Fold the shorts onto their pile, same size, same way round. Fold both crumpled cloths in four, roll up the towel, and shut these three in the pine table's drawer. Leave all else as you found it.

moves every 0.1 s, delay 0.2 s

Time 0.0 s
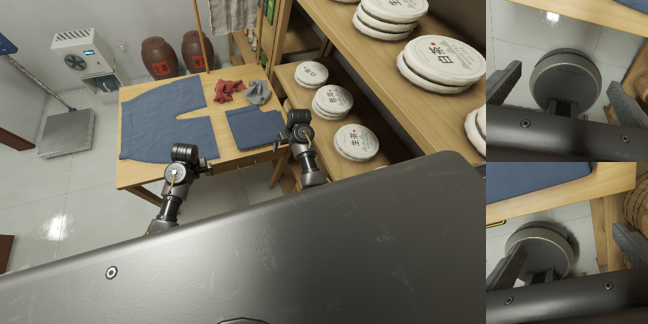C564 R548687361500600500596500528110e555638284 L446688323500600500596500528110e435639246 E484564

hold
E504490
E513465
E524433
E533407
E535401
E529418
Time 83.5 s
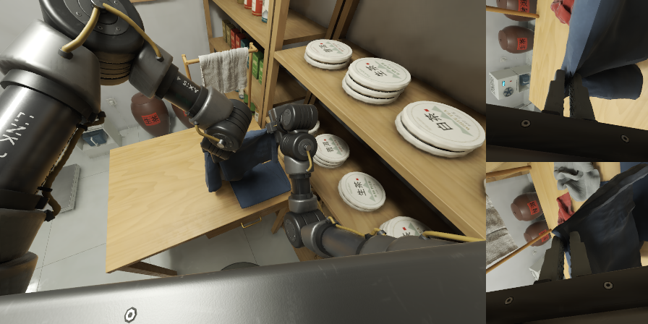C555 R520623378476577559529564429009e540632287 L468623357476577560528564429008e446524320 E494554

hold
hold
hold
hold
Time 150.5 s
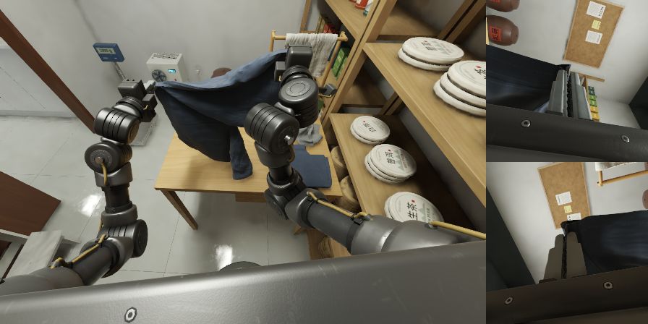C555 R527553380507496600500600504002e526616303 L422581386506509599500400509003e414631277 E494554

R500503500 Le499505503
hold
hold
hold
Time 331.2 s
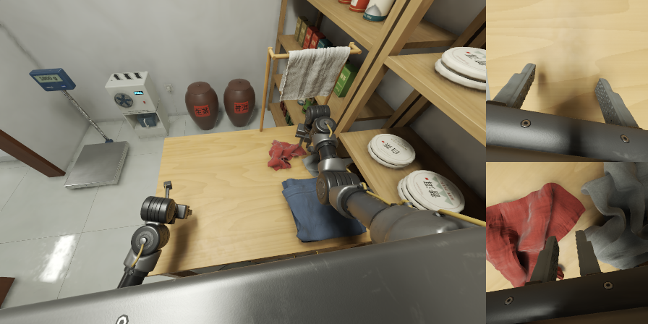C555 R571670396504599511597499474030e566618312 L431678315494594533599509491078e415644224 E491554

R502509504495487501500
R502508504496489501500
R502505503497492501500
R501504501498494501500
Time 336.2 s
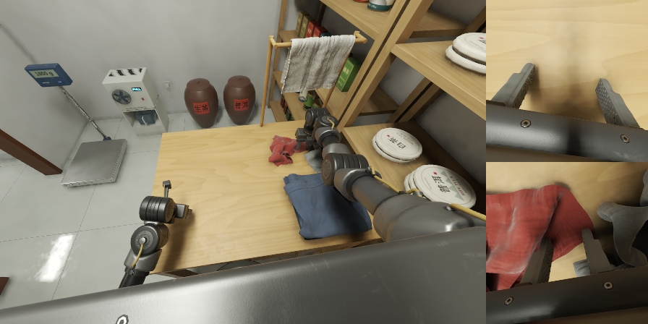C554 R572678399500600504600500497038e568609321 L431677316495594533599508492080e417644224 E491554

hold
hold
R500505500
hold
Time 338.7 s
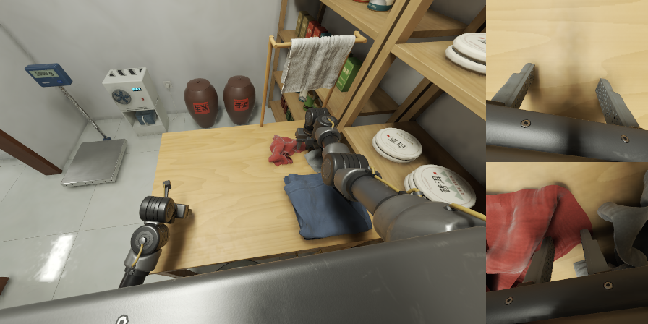C554 R572678399500600504600500497034e568609321 L431677316495594533599508492080e417644224 E491554

hold
hold
R500505500
hold
hold
R500504500
hold
R500505500
hold
hold
R500504500
hold
hold
R500505500
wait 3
R500504500
hold
hold
R500505500
hold
R500505500499500500495
R500504500
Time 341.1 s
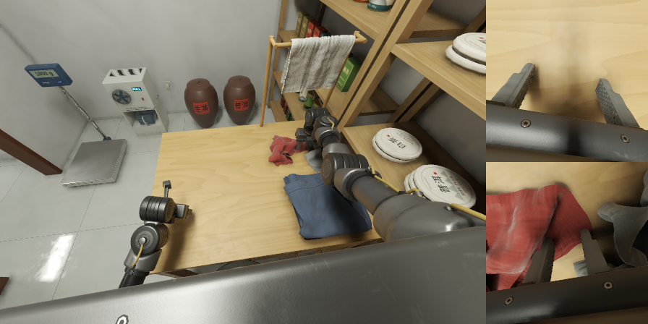C554 R572678399500600504600500497034e568609321 L431677316495594533599508492080e417644224 E491554

hold
hold
R500505499500500500496
hold
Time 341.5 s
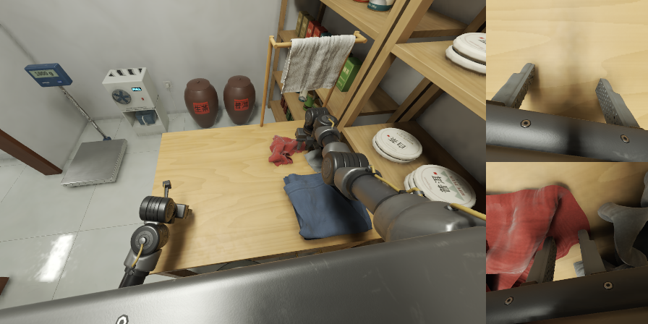C554 R572678399500600503600500497029e568608322 L431677316495594533599508492080e417644224 E491554

hold
hold
R500505500500500500495
hold
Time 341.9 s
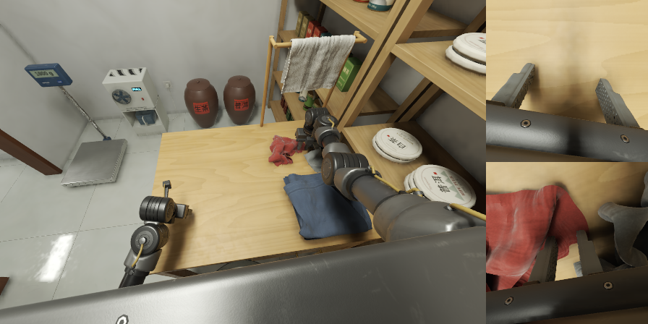C554 R572678399500600503600500497026e568608321 L431677316495594533599508492080e417644224 E491554

hold
hold
R501504499499500500496
hold
R501505499
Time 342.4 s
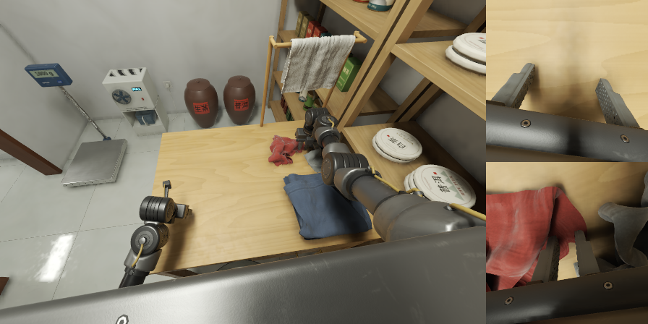C554 R572678399500600504600500497017e568608322 L431677316495594533599508492080e417644224 E491554

hold
R500505500500500499495
hold
hold
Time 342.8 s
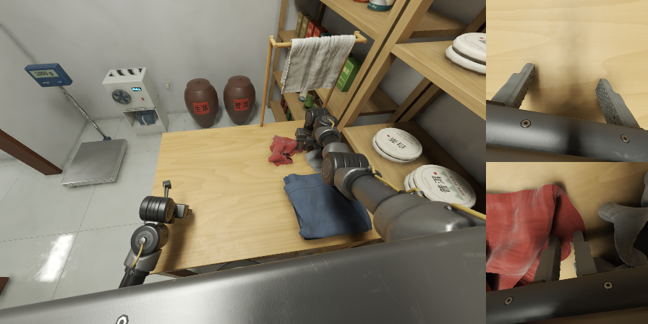C554 R572678399500600503600500498013e568608322 L431677316495594533599508492080e417644224 E491554

hold
R501504499500500500497
R501504499500500500497
R501505499500501500497
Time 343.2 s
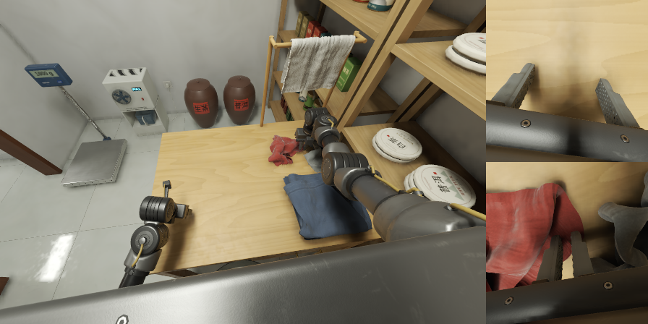C554 R572678399500600503600500498010e568608322 L431677316495594533599508492080e417644225 E491554

hold
R500505500499500500495
hold
hold
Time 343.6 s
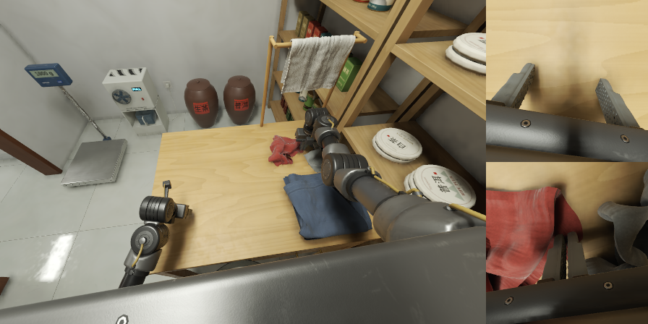C554 R572678399500600504600500497002e568609321 L431677316495594533599508492080e417644224 E491554

hold
R501504500
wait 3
L501504500
R501499500e500498498 L501499500e493495501
R501492500e500491498 L501492500e493487501
R500482500e500483498 L500481500e494480501
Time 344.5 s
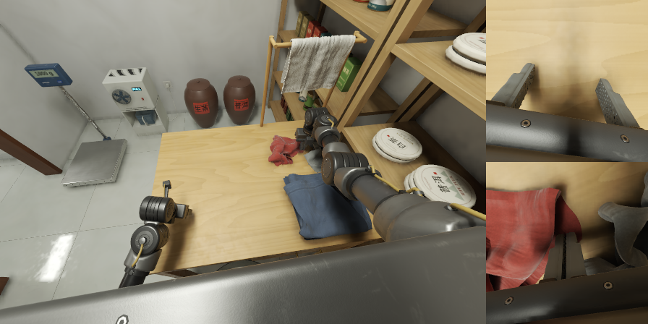C554 R572678399500600503600500498002e568608321 L431677315495594533599508492080e417644224 E491554

R500472499e500479498 L499472500e496476502
R499470499e500478498 L499471499e498475501
R500474499e500477499 L500475500e499476500
R500478500e500476500 L500478500e500476499
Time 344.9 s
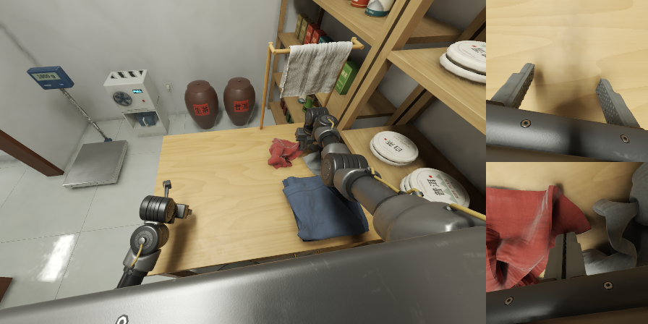C555 R572677398500600503600500497002e568610321 L431676315494594533599509491081e415645224 E491554

R500478500e501477500 L500478501e500476500
R500478500e501477500 L500478500e500477499
R500477500e500477500 L500478500e500477499
R500478500e500477500 L500478499e500477499
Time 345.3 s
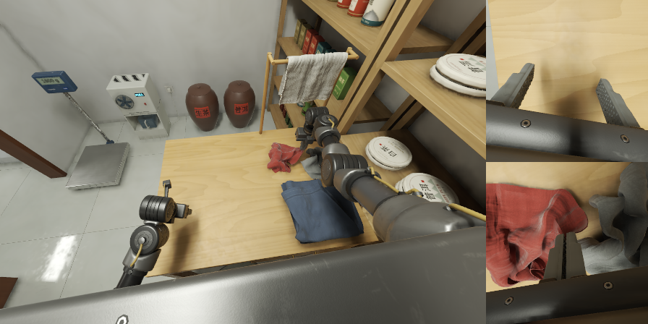C555 R572677398500600503600500497002e568610320 L431676315494594532599509491081e415645224 E491554

R500478500e500477500 L500478500e500477499
R500482500e501476500 L500482500e501477498
R500489500e501481501 L500489500e501482498
Re500490501 Le501491498
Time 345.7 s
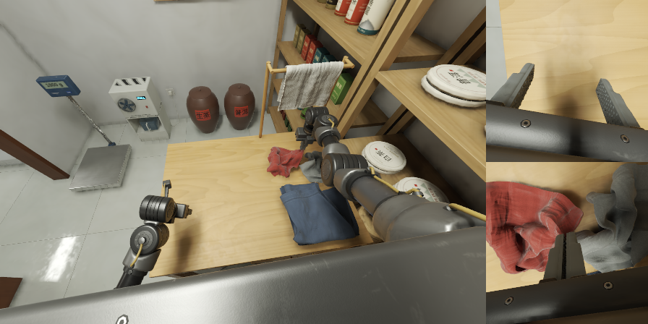C555 R572677398500600503600500497002e568610320 L431676315494594533599509491081e415645225 E491554

hold
hold
hold
hold
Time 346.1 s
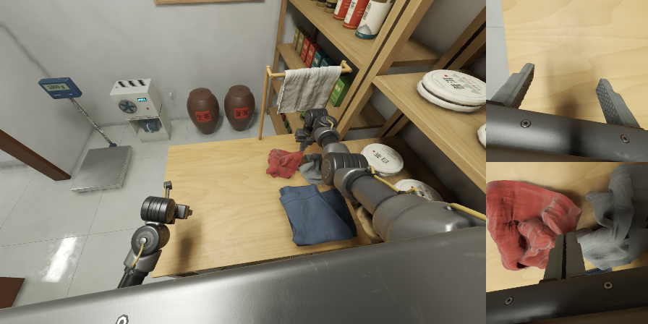C555 R572679398500600503600500497002e568608321 L431678315494594532599509491081e415644224 E491554

hold
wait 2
R498496499502500500500e492510492
R495491498504499500500e489519485
R489483496507498501500
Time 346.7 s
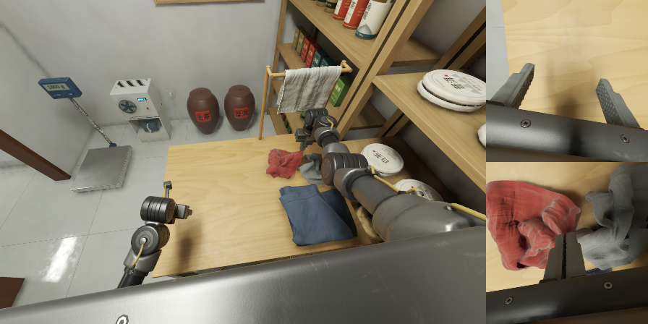C555 R572679398500600503600500497002e568608321 L431677315494594532599509491081e415644224 E491554

R486477494510498500500
R481470492513497500500
R478466490515497500500
R475462490516496501500
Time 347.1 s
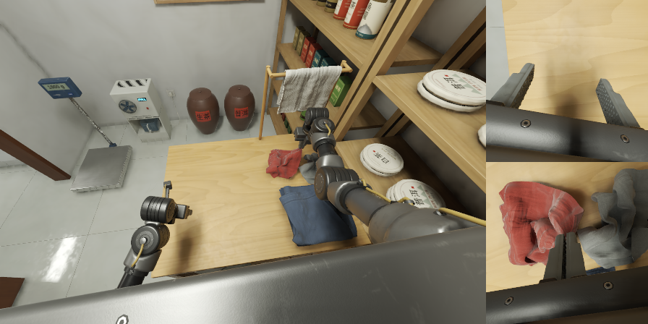C555 R568672397500599513600500500002e564617313 L431678315494594532599509491081e415644224 E491554

R474462489517496501500 L500500500
R473463489517496500500
R472464489517496500500
R472465489516496500500
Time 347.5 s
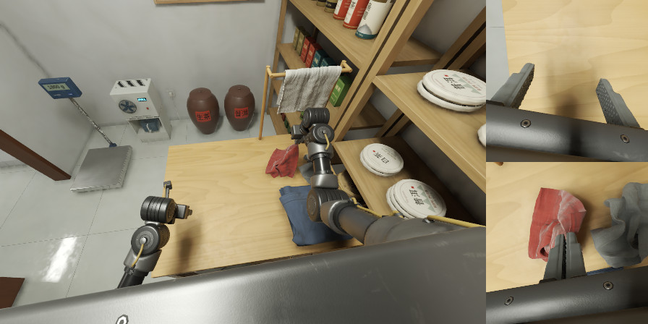C555 R559658393498594534600501504002e559628301 L431678315494594532599509491081e415644224 E491554

R472465489516495501500
R471466488515495502500
R469467487514495503500
R469469485512495504500
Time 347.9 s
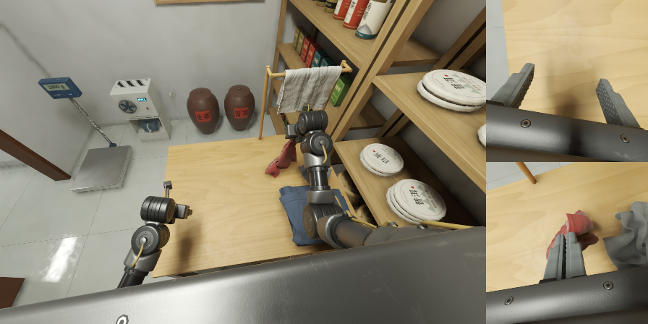C555 R548645388495585553600499510002e555633292 L431678315494594532599509491081e415644224 E491554

R467469484512495505500
R467469483511494505500
R466471482511494505500
R466471482510494505500
